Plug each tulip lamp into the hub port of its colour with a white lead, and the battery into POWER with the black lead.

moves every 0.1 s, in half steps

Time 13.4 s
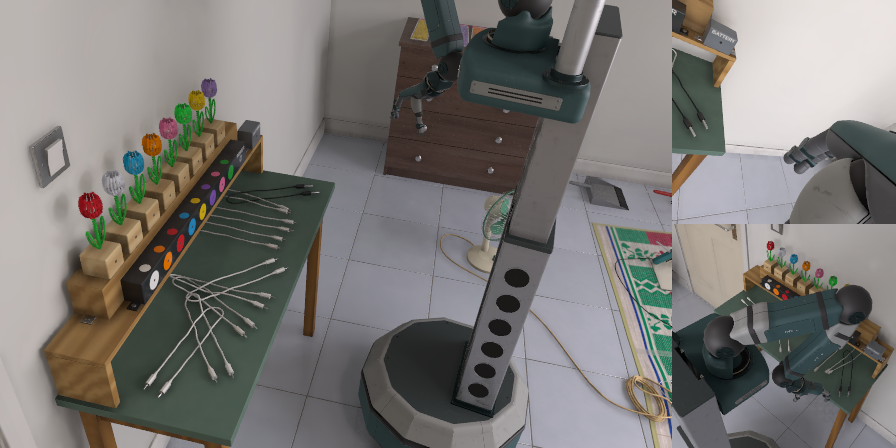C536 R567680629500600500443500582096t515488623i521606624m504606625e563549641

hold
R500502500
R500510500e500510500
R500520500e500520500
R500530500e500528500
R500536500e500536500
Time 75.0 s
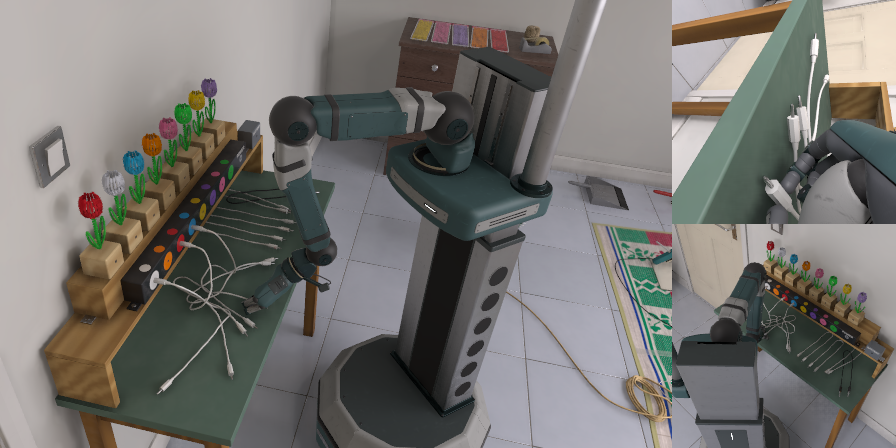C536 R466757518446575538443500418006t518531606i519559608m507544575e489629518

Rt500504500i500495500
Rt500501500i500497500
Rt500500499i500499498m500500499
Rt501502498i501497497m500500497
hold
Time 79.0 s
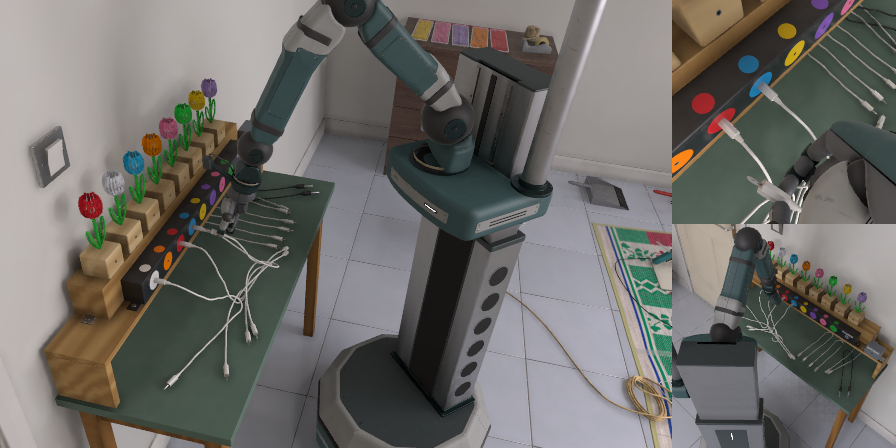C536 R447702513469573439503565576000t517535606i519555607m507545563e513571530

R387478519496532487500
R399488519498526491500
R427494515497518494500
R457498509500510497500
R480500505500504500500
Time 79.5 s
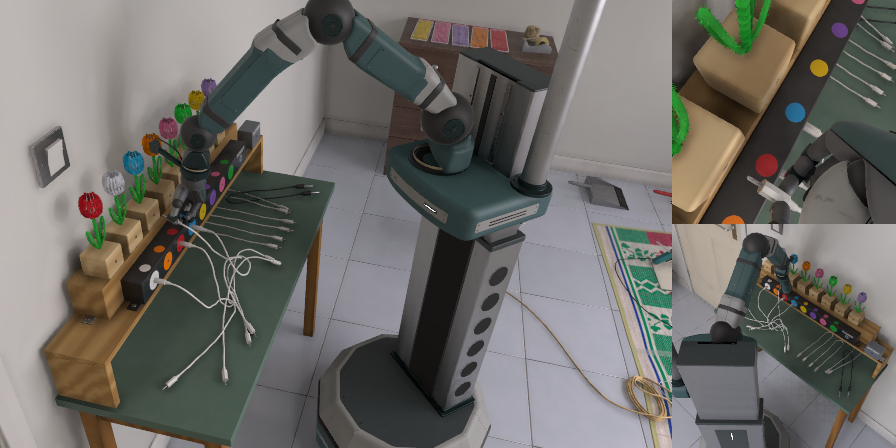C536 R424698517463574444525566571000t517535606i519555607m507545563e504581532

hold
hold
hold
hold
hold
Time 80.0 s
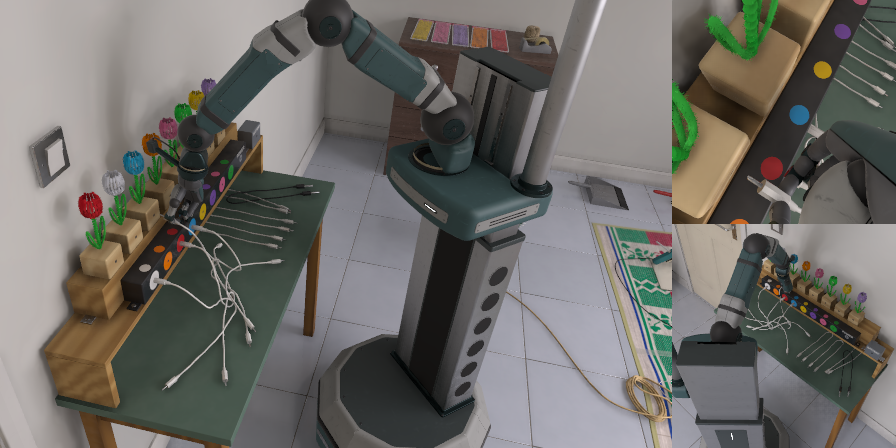C536 R423698518462574444525566571000t517535606i519555607m507545563e503581532

hold
hold
hold
hold
hold
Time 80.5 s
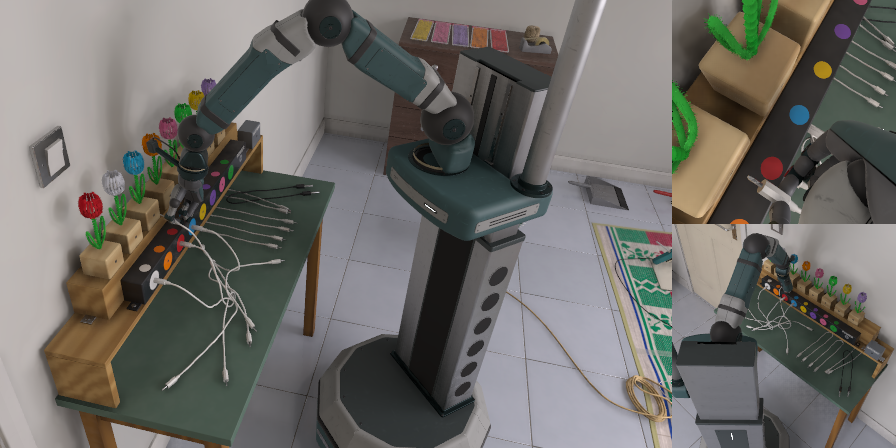C536 R423698518462574444525566571000t517535606i519555607m507545563e503581532

hold
hold
hold
hold
hold
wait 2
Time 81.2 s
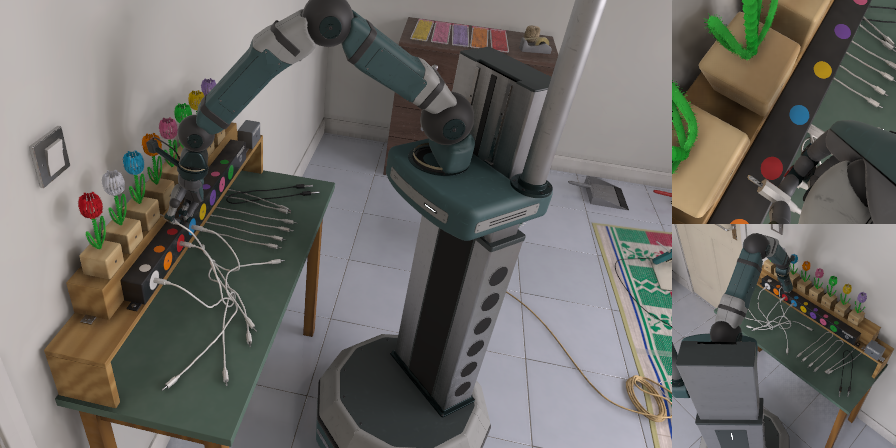C536 R423698518462574444525566571000t517535606i519555607m507545563e503581532

hold
R496502498500500503500
R492506497500498506500
R490506498t502508495i501492496
R489502499500500503500
R489500502
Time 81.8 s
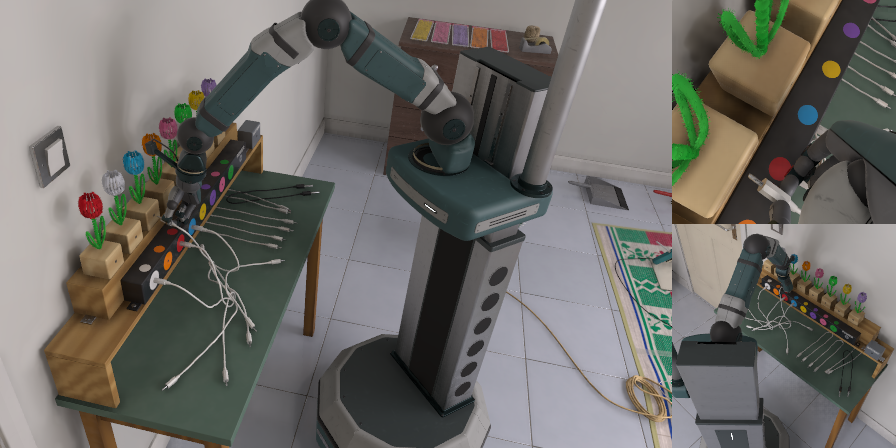C536 R421699517461573444522567571000t517535605i519555608m507545563e503582531

R490498504
R493496504
R496492504t502507498i502491495
R497488506
R497486506
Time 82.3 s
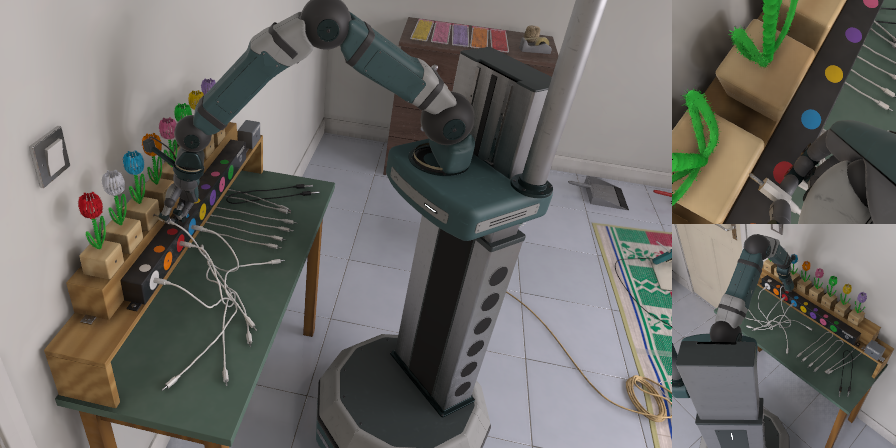C536 R420698518461573444522567571000t518535606i519556608m507545563e503583532

R497486506
R495488507500502500500
R493494504
R493502501
hold
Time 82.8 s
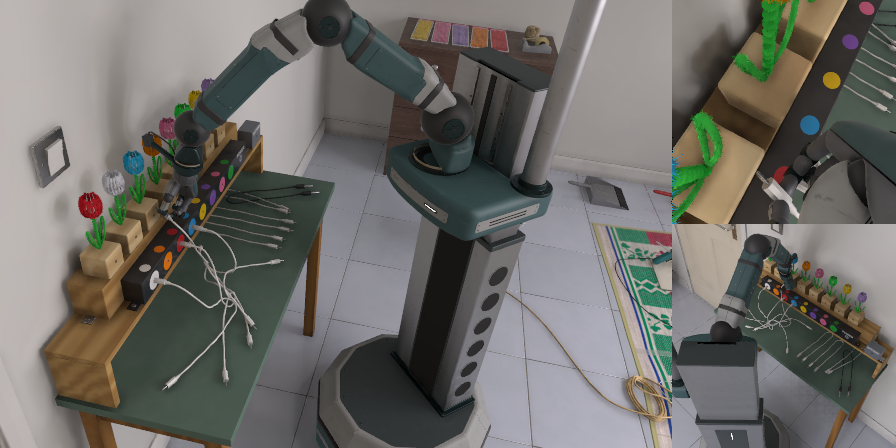C536 R419696519460573444523567571000t518535606i519555608m507545563e503582533

R499500499
hold
hold
hold
hold
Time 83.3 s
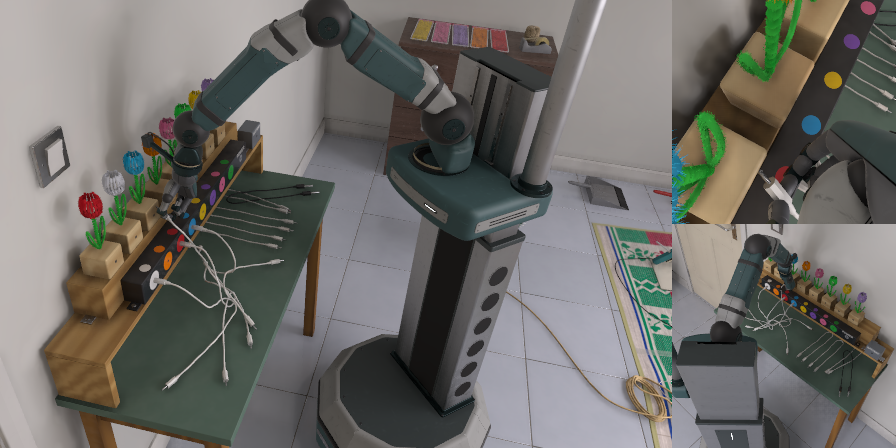C536 R418696519460573444523567571000t518535606i519555608m507545563e503582532

hold
hold
R503500497
R509500498
R514500498500498500500
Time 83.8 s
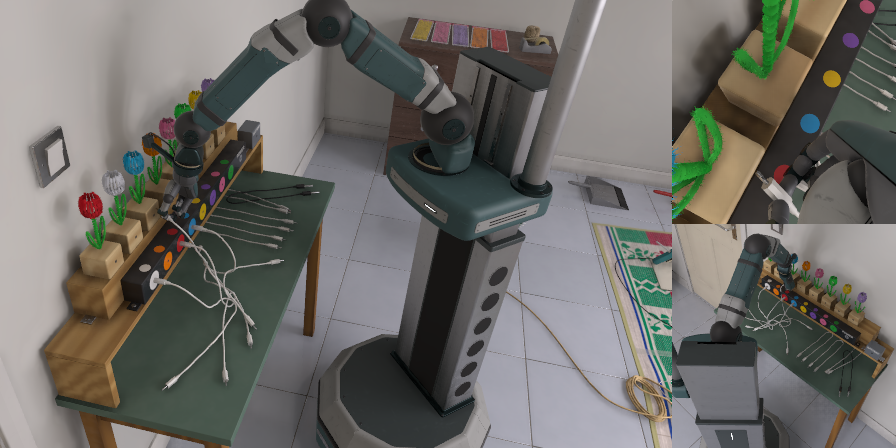C536 R419696519460573444523567571000t518535606i519555608m507545563e503582532

R519500497
R517500495
R510498496
R504500499
hold
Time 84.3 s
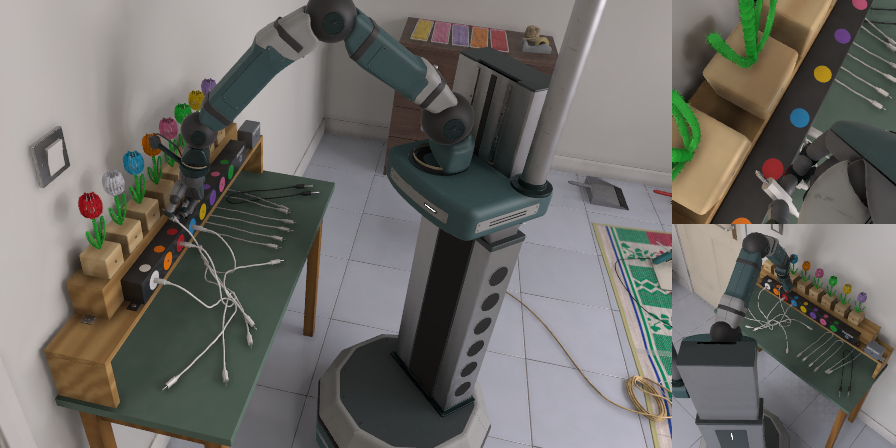C536 R423696518460573444522567571000t519535606i519555608m507545563e505580532

hold
hold
hold
hold
Rt500507497i501490494
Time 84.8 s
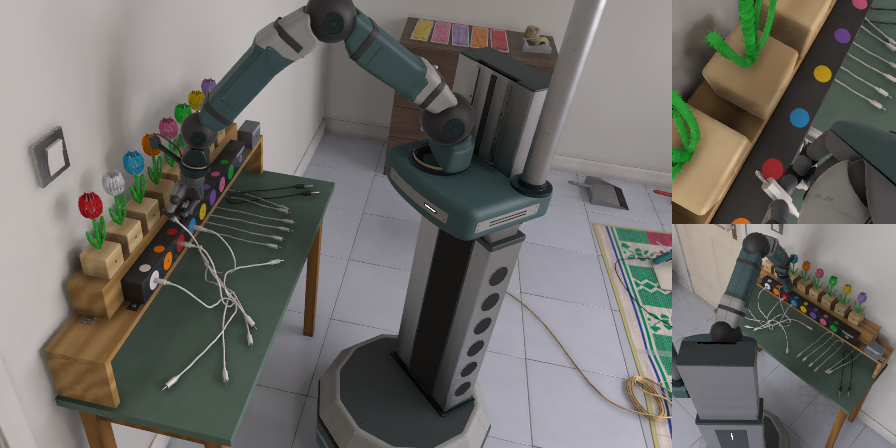C536 R423697518460573444522567571000t519535606i519555608m507545563e505580532

hold
hold
hold
hold
hold
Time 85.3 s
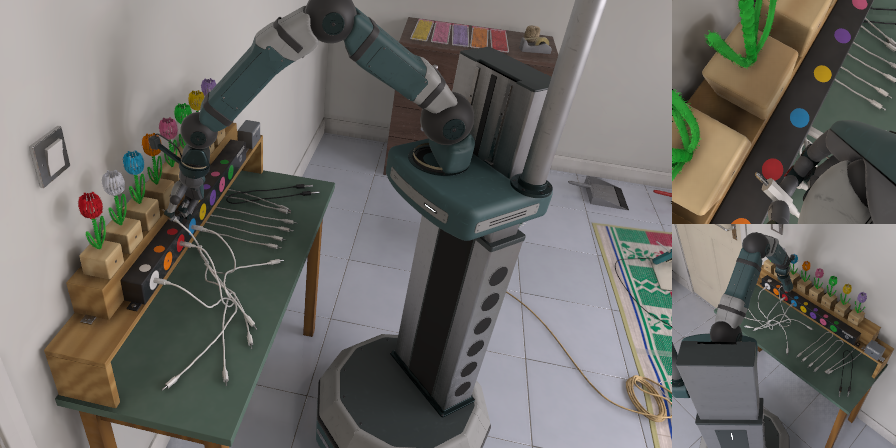C536 R423697518460573444522567571001t518534606i519555608m507545563e505580532

hold
hold
hold
hold
R499504496500498500500
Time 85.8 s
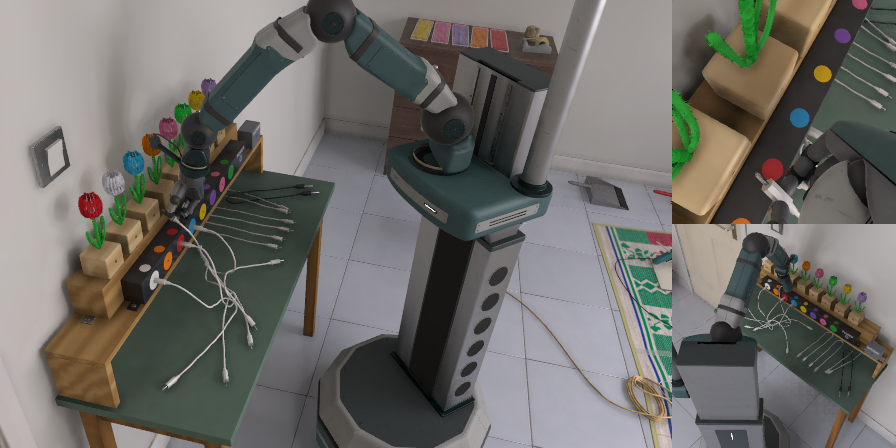C536 R423697518460573444522567571001t518534606i519555608m507545563e505580532

R496510493500498503500
R490516492500496503500
R485516492500496503500
R485512495
R487506498
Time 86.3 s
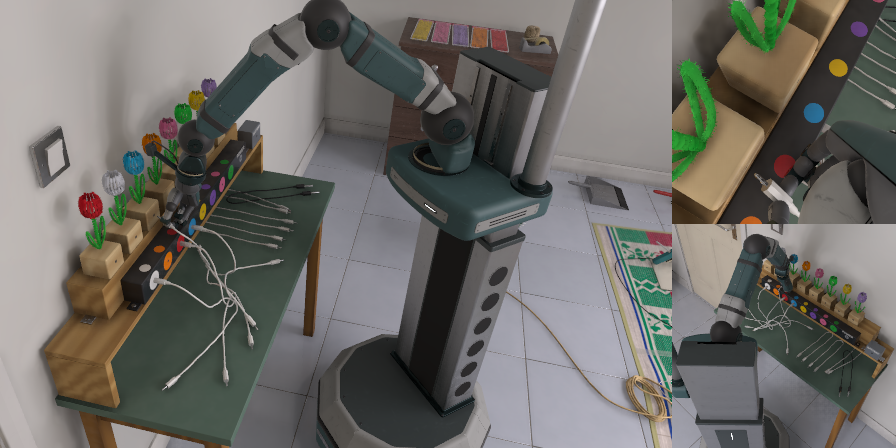C536 R420700516461572443519567572001t518534606i519555608m507545563e502583531

R489500502
R491496505
R494494505
R497492506500502500500
R502488509
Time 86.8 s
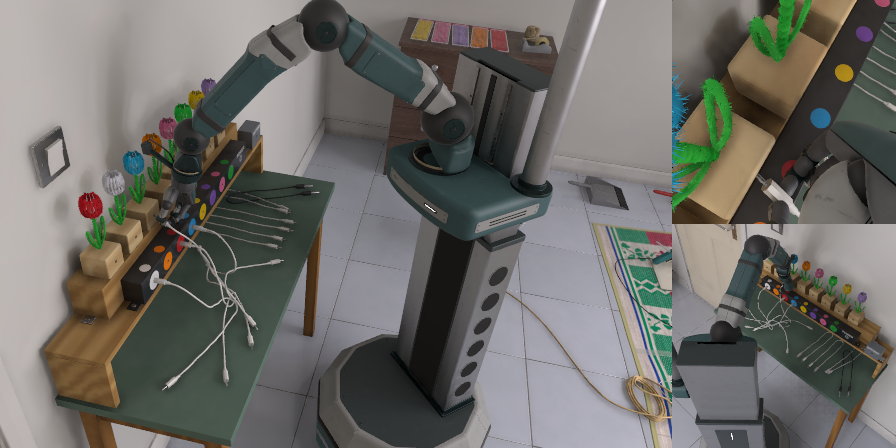C536 R418699517460572443520567572001t518534606i519555608m507545563e502584532

R504484510500502500500
R504482510
R503486506
R499496501
R494502500
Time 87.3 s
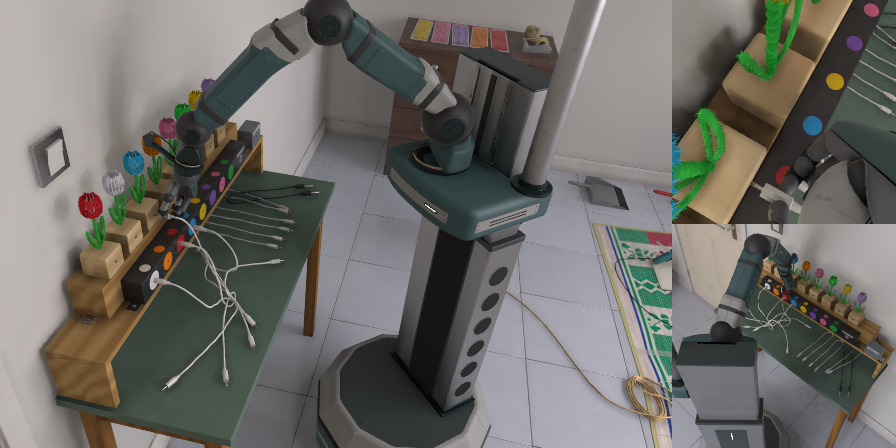C536 R418696519460572444520567571001t518534606i519555608m507545563e503581533

hold
hold
hold
hold
hold
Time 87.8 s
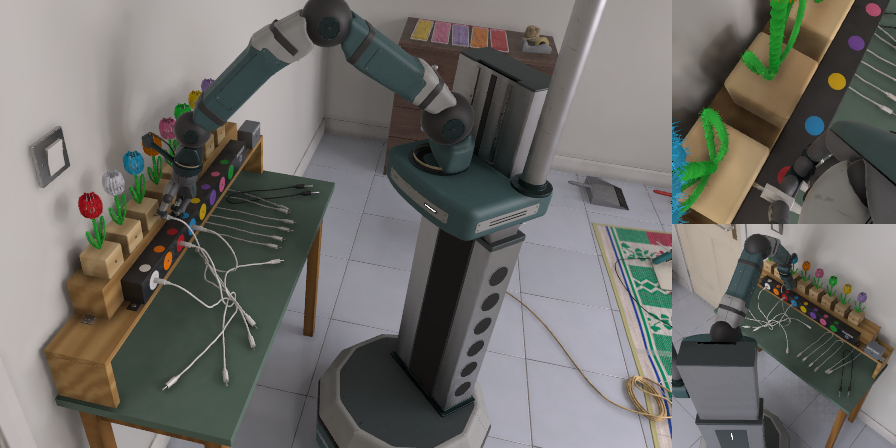C536 R418696519460572444520567571001t518534606i519555608m507545563e503582533

R500500500498506507500
R499502499497510514500
R497502500496510517500
R499500501496508517500
R499500501498506510500
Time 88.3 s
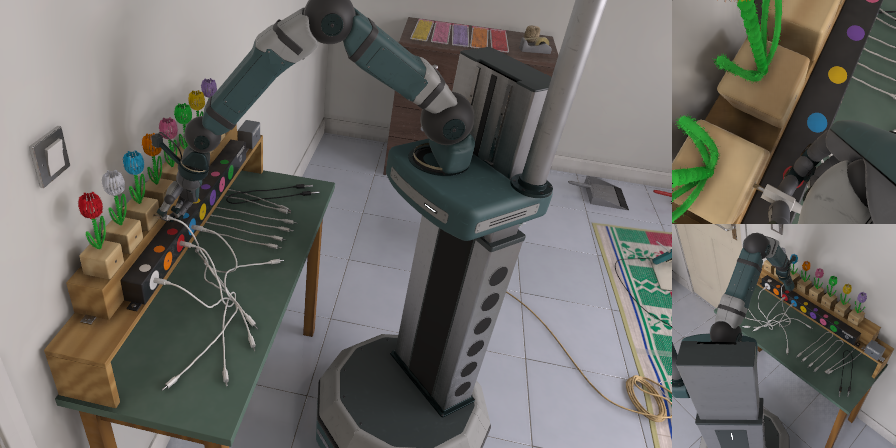C536 R417697519448565445517571568001t518534606i519555608m507545563e504580532

hold
R500500500500500500500
hold
hold
hold
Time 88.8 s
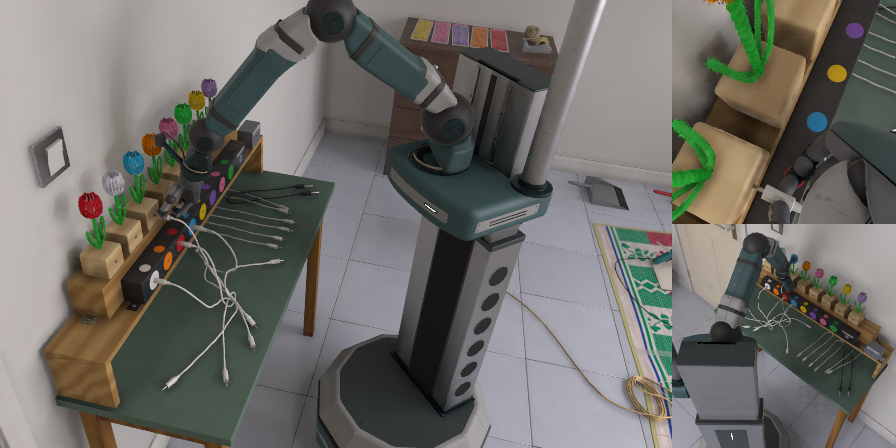C536 R417697519447564445517572567001t518534606i519555608m507545563e505580532

hold
R494500500t501510495i502488492
R490500501t502519489i504481486m500500501
R489500502t504527481i506475478
R486498502
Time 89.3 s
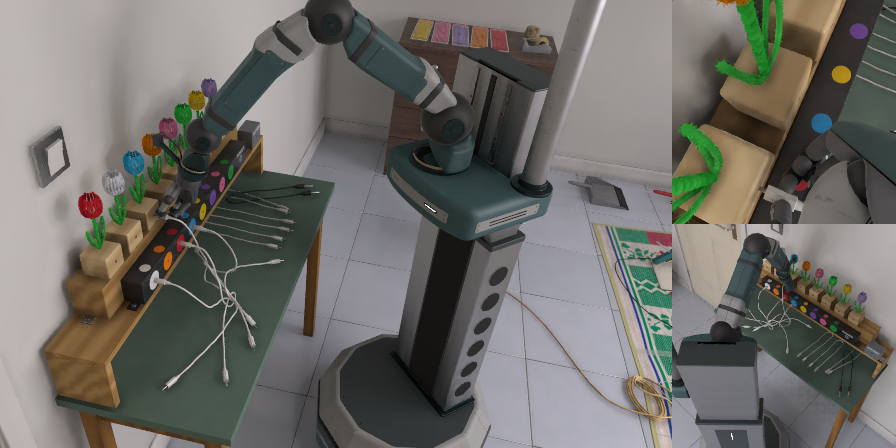C536 R416697519447564445517572567000t517536605i519554607m507545564e504581532

R490498501t505526482i506474478m500500499
hold
hold
R497498500500500500500
hold
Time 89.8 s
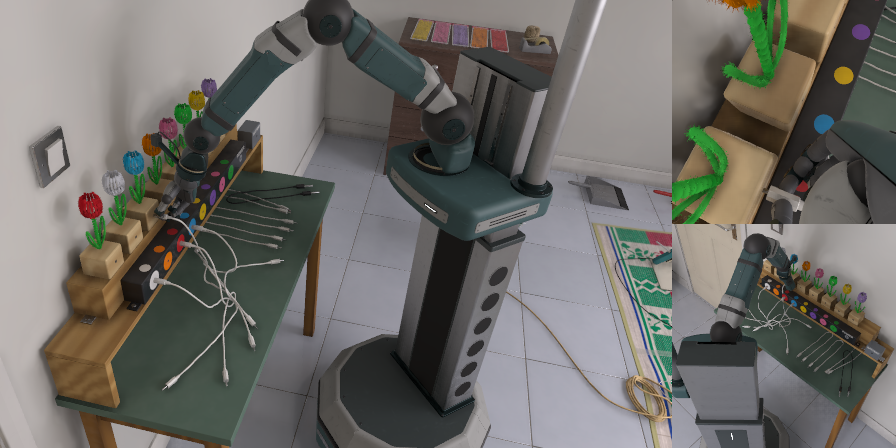C536 R415697519446564445517572567000t516536605i519555607m507545563e504581533

hold
R492498500
R487496501500500500500
R483496502
R479496500
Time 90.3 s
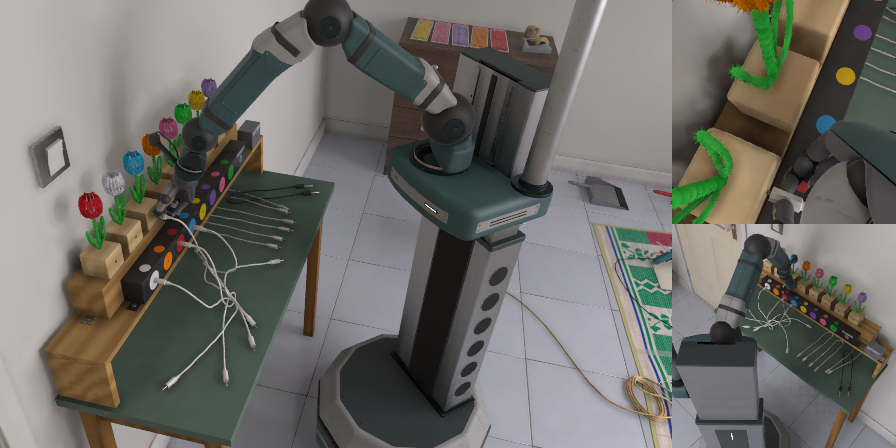C536 R414697519447565446518572567000t515537605i519555607m507545563e503582533

R479496500
R483498502t506525482i507474479
R486496502
hold
hold
R492496500
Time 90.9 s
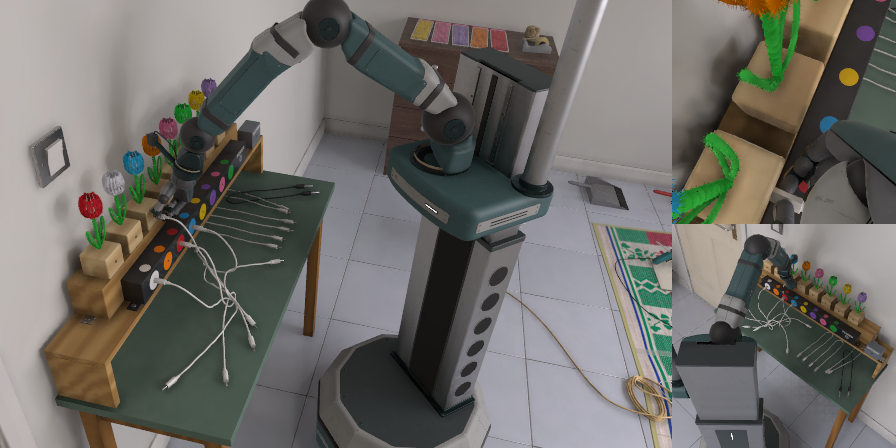C536 R413697520446565446518572567000t515537605i519555608m507545563e503583533

R499496499
R500496497
R501498499
R502498496
hold
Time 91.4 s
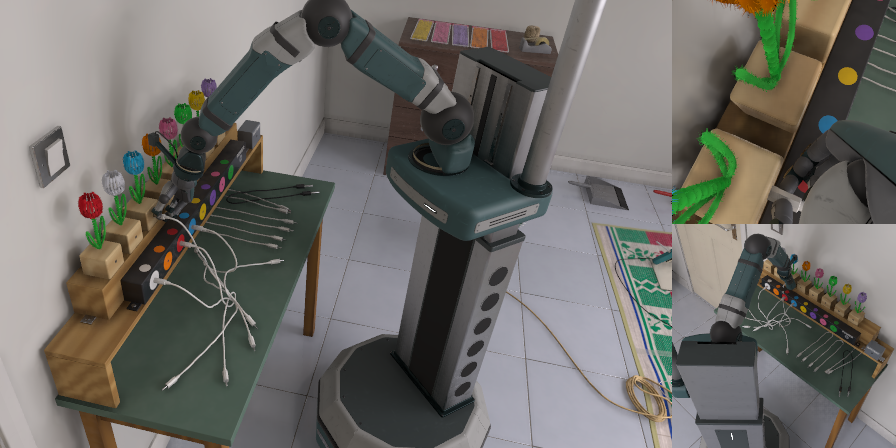C536 R414697519446564446518572567000t517537605i519555608m507545563e503582533

hold
Rt504523484i506477482
Rt501510495i502489494
Rt500499500i500499500
Rt500497500i499502500
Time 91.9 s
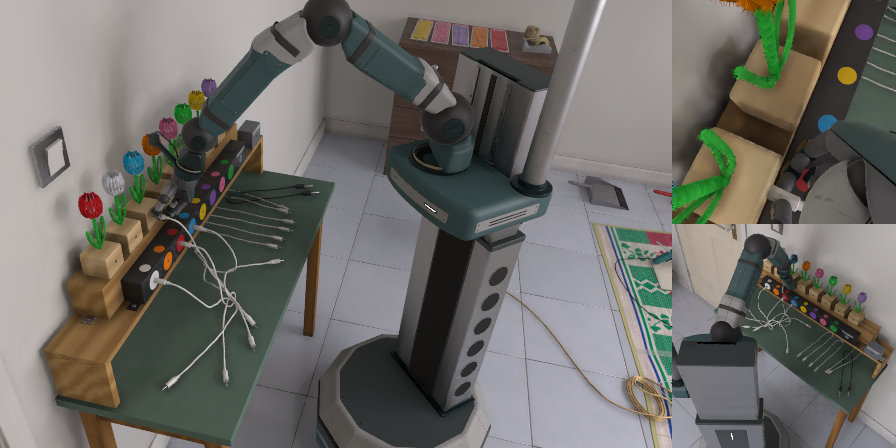C536 R414696519446564445518572567001t517535606i520557609m507545563e503582532

Rt500495501i498503499
Rt499486500i498514498m500499504
Rt499488501i497516498m500499506
R501500501t500493500i498512499m500500506
Ri499502500m499500506
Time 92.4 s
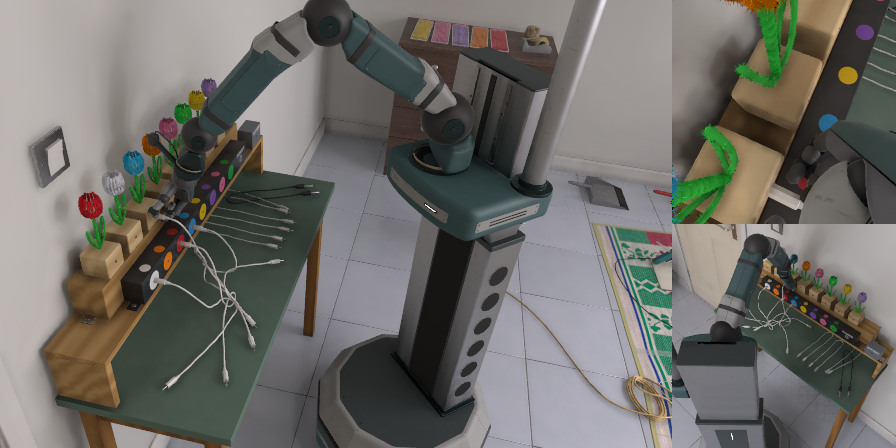C536 R414696519446564445517572567021t516523606i517573607m507544569e503582532

R500500503m499500505
Rm500499504
Ri500499500
hold
Rm500500501
hold
R509492498500500497500
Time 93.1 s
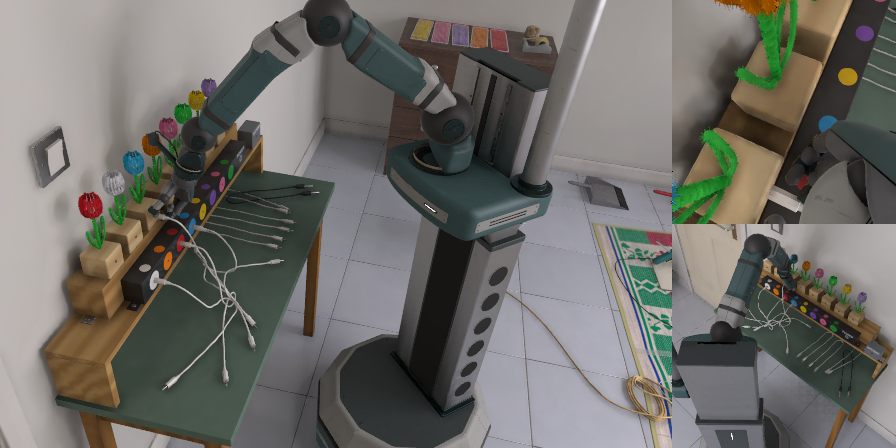C536 R414696519447564445518572567019t517523606i517571607m506543574e503582533

R520482495500498494500
R548474494503492492500
R580472495503488492500
R602478496506484495500
R615486496506480497500
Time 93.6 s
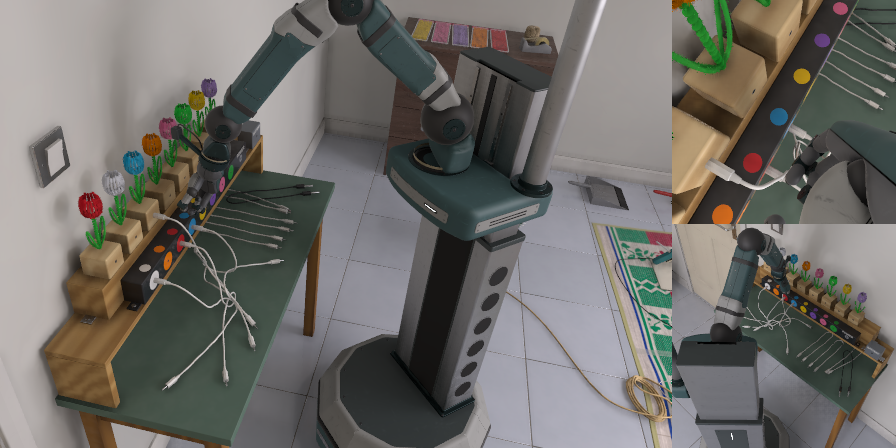C536 R434690518456569443514569571019t517523606i517571607m506543574e513571533

R619496497506478500500
R620504501507476502500
R618510514507476505500
R612514531508476509500
R596524556512476513500
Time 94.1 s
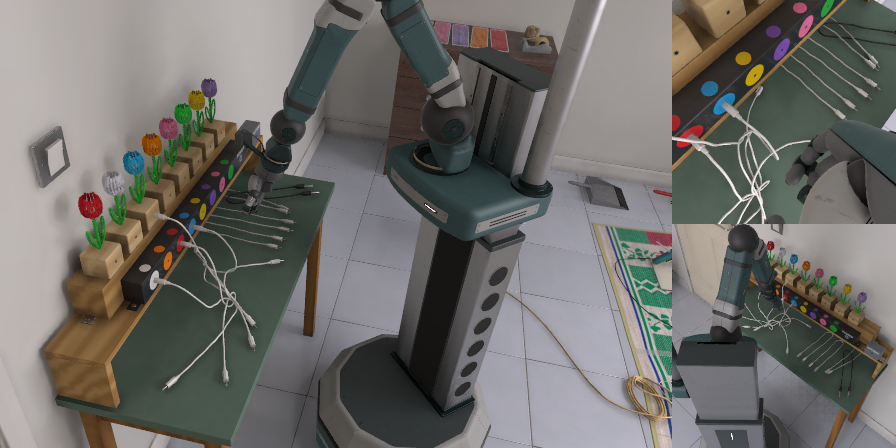C536 R466693523465571439494564577019t517523606i517571607m506543574e527559535

R578532577516478518500
R556540595520482522500
R536546605523486522500
R523562603526490522500
R518578594529490523500
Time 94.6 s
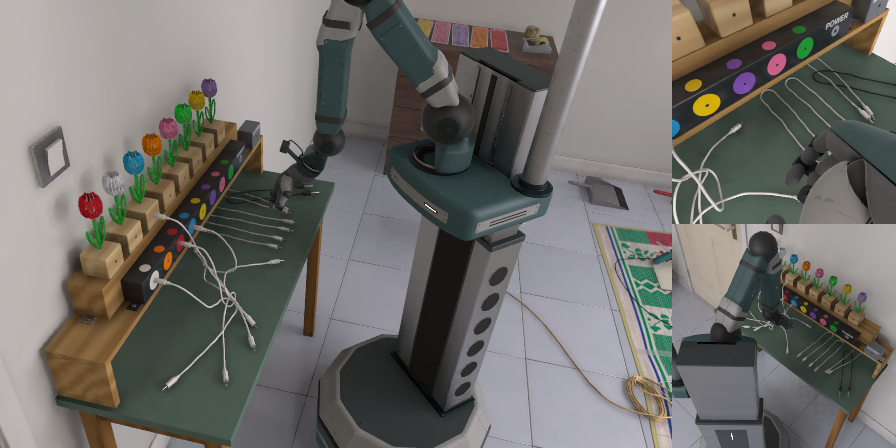C536 R477706548458575448470543585019t517523606i517571607m506543574e518566548

R514596571529490523500
R509608549526488520500
R507618531523488520500
R503622519523488520500
R502618511522488521500
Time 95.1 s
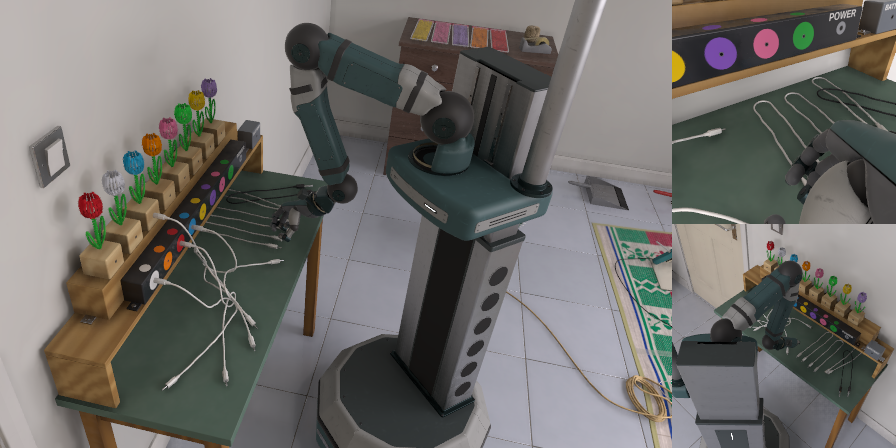C536 R479733558451577459455518588019t517523606i517571607m506543574e494606563

R501608507522490521500
R501582504518492516500
R503552503512494510500
R501526501505498506500
hold
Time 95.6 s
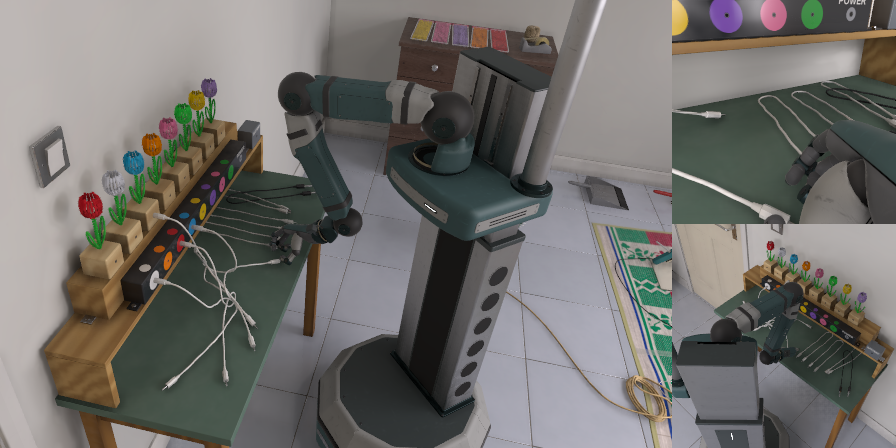C536 R479752559444575466448500585019t517523606i517571607m506543574e490634565

hold
hold
R492504494500498500500t501505500i501495500
R483510491500496500500
R483516491500496500500i501495500
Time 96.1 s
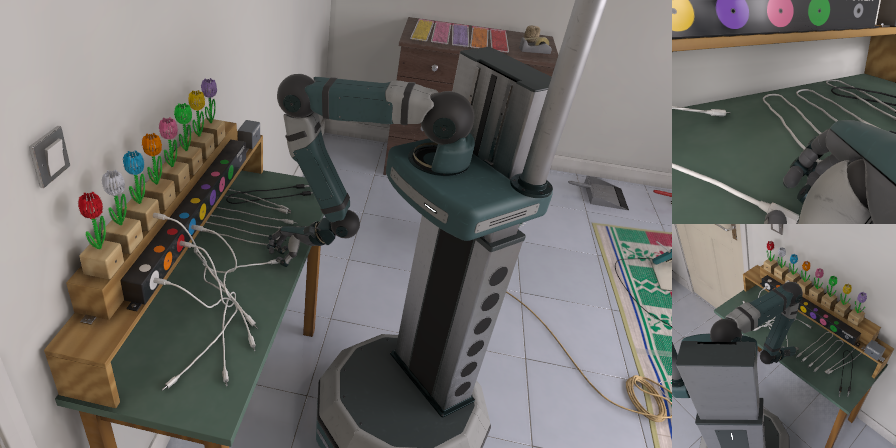C536 R477754558444575465446500584013t517527606i518567607m506543574e490635564

R488518492500496500500i500495500
R493520495t500501500i500495500
R499520499t500502500i500495500
R500512500t500503500i501495500
R500504500t500504500i500495500
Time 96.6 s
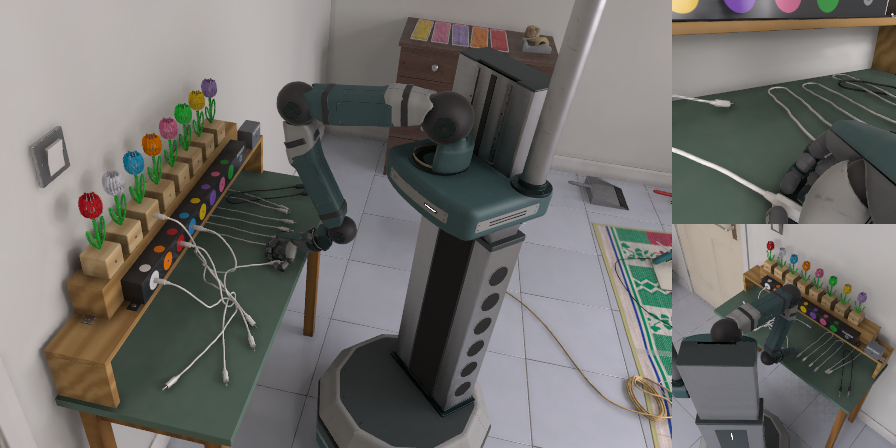C536 R475758557444575464445500584006t517530606i518560608m506543574e490639562

Rt500504500i500495500
R500500500500500497500t500501500i500495500
R500500500506494492500t500498500i501495500
R499500501514486482500t500501499i500499499
R497498500523474471500t500504498i500499498m500500497
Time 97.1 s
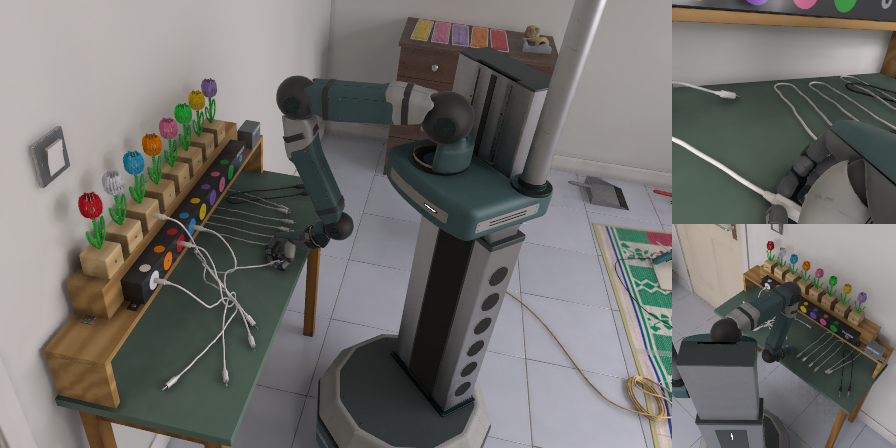C536 R476758557455582466439500579003t518531606i519555608m506543574e490635562

R496498498529464466500i500499498
R496498498534456466500t500504499i500497499m500500497
R494496500537450469500t500502500m500500497
R496496498538448473500t500501500m500500497
R496498498538444476500i500497499m500500497
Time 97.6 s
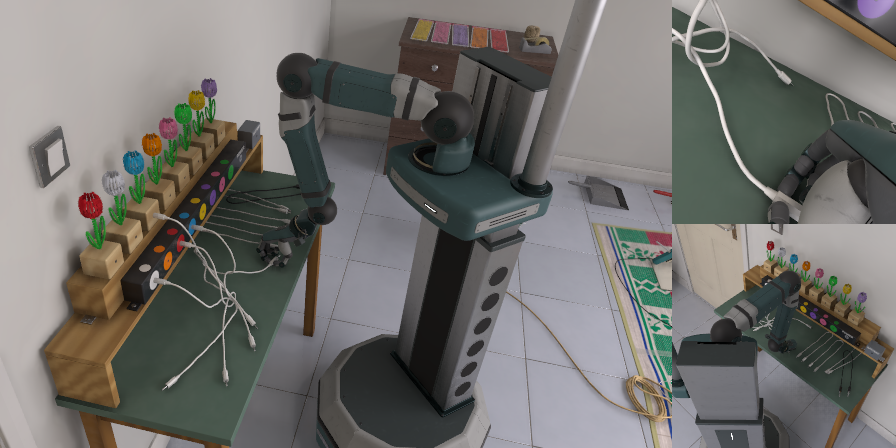C536 R476758558492599486410499544001t518534606i519556608m507544569e490622560

R496500496539442483500
R496500496540440488500
R499500496543440494500
R499500496544440498500
R500500494545442502500
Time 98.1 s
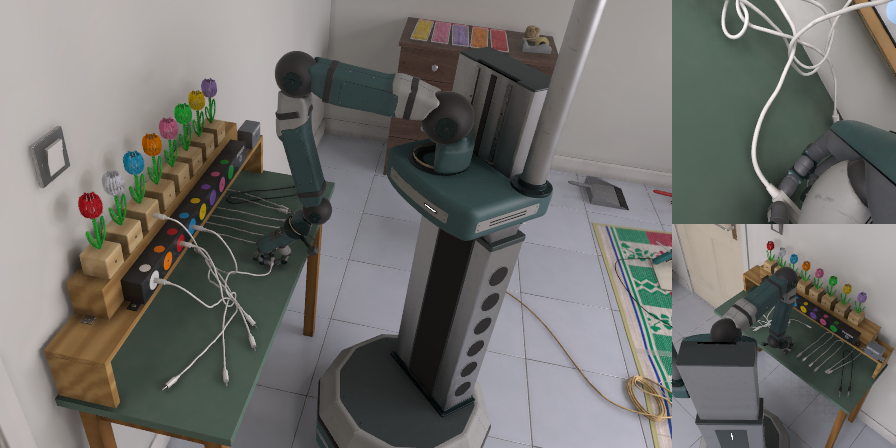C536 R475758558497597524401499489001t518534607i519556608m507544568e489619556

R500500494544448506500
R502502496535458509500
R501502499527472508500
R501502499514486503500
R500502500i501497498
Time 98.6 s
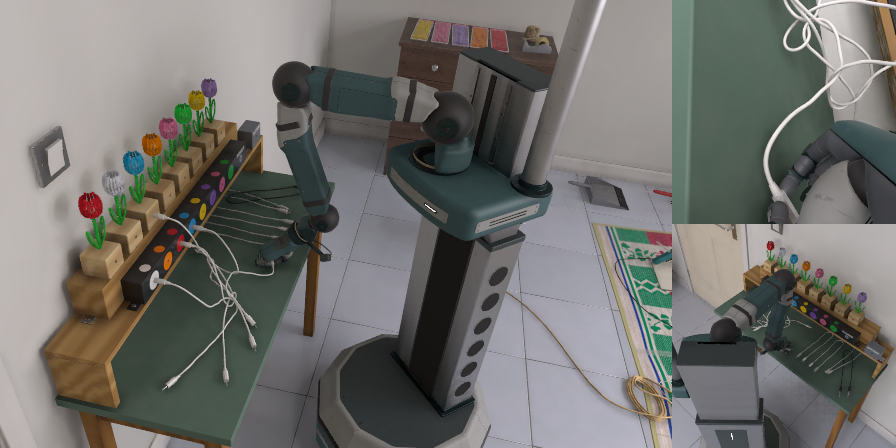C536 R475757558481588544408500461001t518534607i519556608m507544568e488624553

R500502500500500500500
Rt500502499m500501499
Ri501496498m500501498
Ri500496498
R500494500t500504498i501494497
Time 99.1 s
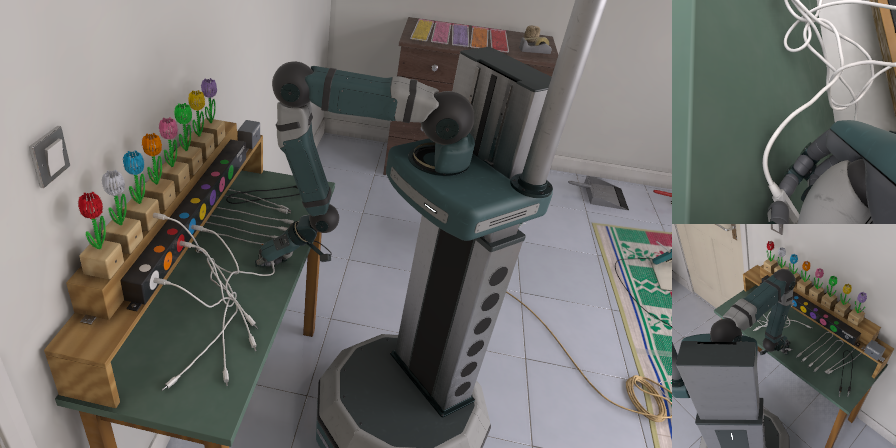C536 R475757558481588544408500461001t518534606i519556608m507545566e488624553

R500480500500500500500t500507496i501492495m500500498
R501456499502498496500t500505497i501494497
R503426494502494490500t500502499i501497499m500500498
R503404492504490483500
R505392490504488480500i501496498
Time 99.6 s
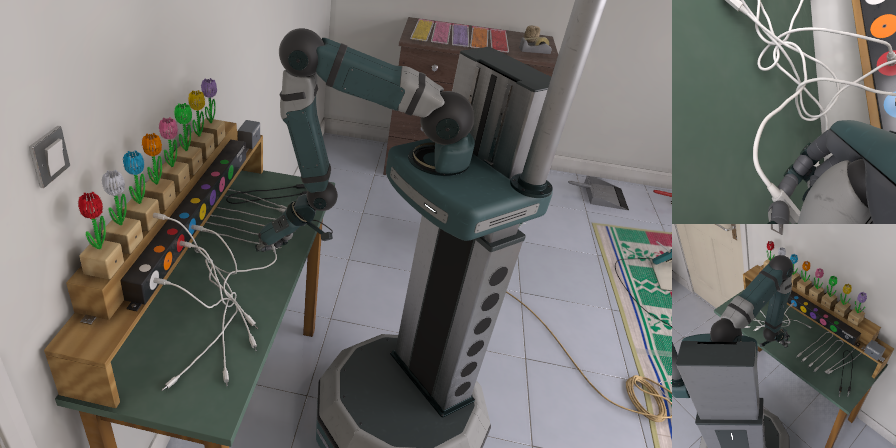C536 R476739557487588545411509456001t518534606i519556608m507545564e492605551

R502388485504486480500t500503498i500495497
R498388477504482478500t501504498i501494497
R489394461505476476500t500505497i501493496
R479406441507470475500t500506497m500501499
R465424423507464475500t500507496i501492495
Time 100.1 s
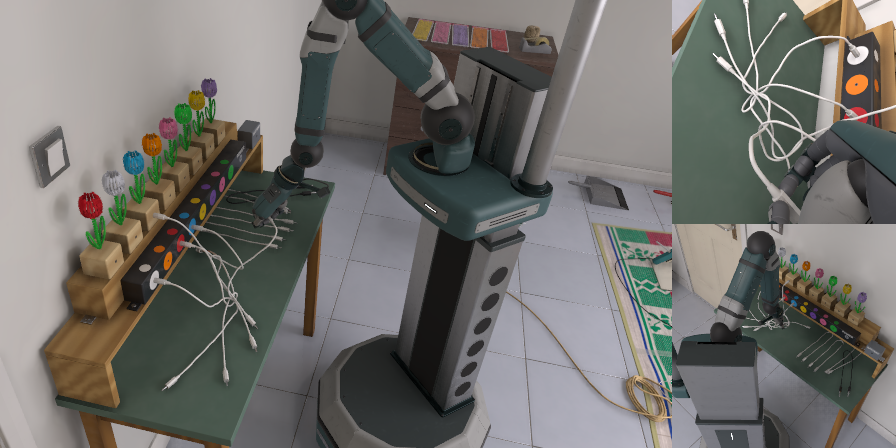C536 R473711546494587548427529438001t518534606i519555608m507545563e512571542

R455444409507460475500
R451462399505460476500t501508496i502491495
R448474393505462479500
R449480390507464480500
R450484389507464480500
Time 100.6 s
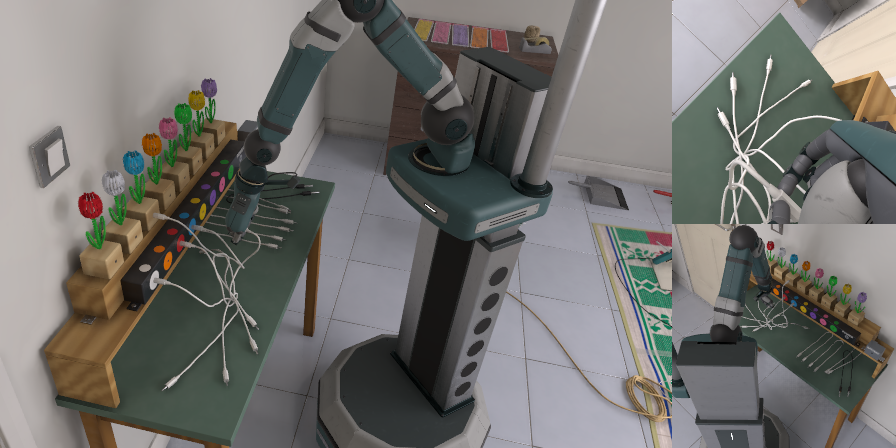C536 R460702519494585552461546420001t517535606i520555607m507545563e517568528

R446490393508468482500
R435498405506472483500
R421506437505482487500
R403516480503496492500
R409536507502504496500
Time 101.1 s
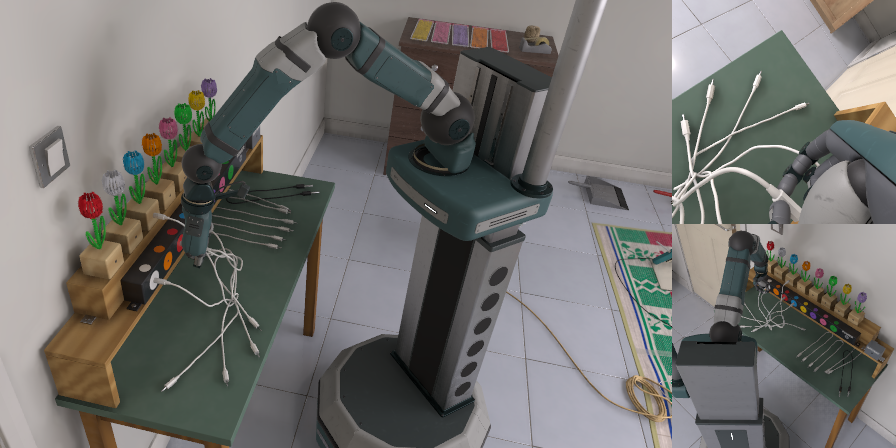C536 R439704503496583556481554418001t517535606i520555607m507545563e506582518

R431562514501506499500
R457566509500504500500
R478550506
R493530504
Rt502506497i501492496
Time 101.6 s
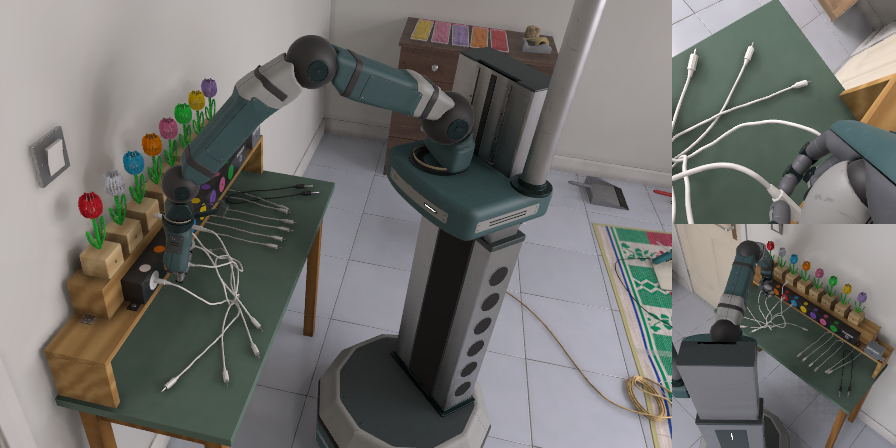C536 R431717505498583556480555419001t517535606i520555607m507545563e497597518

Rt502504499i500495498
Rt502503499
Rt501503499m500499501
hold
hold
